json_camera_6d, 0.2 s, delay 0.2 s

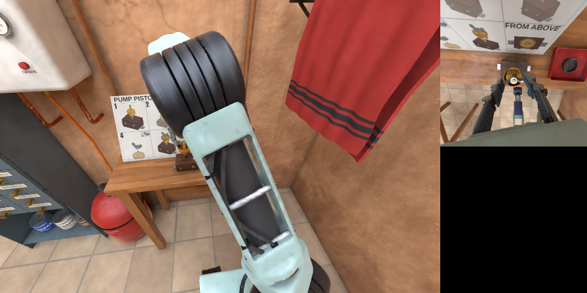R -150 -31 643, 0 76 65, 89 -29 34, 52. Base. Camera 557, 0 -75 -66
{"arm": {"position": [-0.150, -0.031, 0.643], "rotation": [-0.448, -0.584, 0.677, 0.894, -0.289, 0.343], "gripper": 0.052}, "base": [0.000, 0.000, 0.000]}

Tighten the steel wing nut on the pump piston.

{"arm": {"position": [-0.149, -0.031, 0.644], "rotation": [-0.288, -0.623, 0.727, 0.958, -0.190, 0.216], "gripper": 0.042}, "base": [0.000, 0.000, 0.000]}
